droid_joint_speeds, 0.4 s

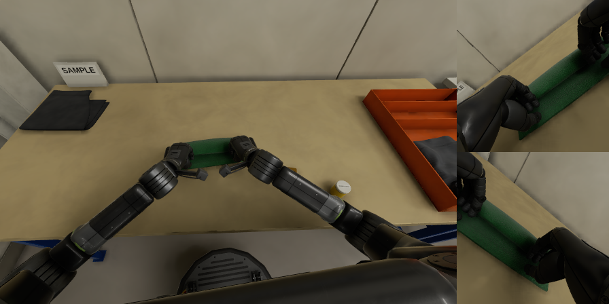R joints 21 29 -45 115 -1 -63 49, 470 -89 23, 29 12 -95, 94 14 31, 8, tips 15 35 125, 21 58 125, 4 58 125, -13 59 122, -28 61 109. L joints 25 30 -51 115 -2 -65 55, 467 74 23, 29 -12 -95, -94 14 -30, 8, tips 15 -36 125, 21 -58 125, 4 -58 125, -12 -59 122, -28 -61 109. Torso joints 304. Base. Head -8 52. Camera 81 -11 586, 58 -9 -81, -14 -99 0

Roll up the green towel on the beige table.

[-0.01, -0.01, 0.00, -0.03, -0.01, 0.03, 0.00, 0.91, 0.000, 0.000, 0.000, 0.000, 0.000, 0.000, 0.000, 0.000, 0.000, 0.000, 0.000, 0.000, 0.000, 0.000, 0.000, -0.01, -0.01, 0.00, -0.04, -0.01, 0.03, 0.00, 0.92, 0.000, 0.000, 0.000, 0.000, 0.000, 0.000, 0.000, 0.000, 0.000, 0.000, 0.000, 0.000, 0.000, 0.000, 0.000, 0.000, 0.000, 0.000, 0.000, 0.00, 0.00]
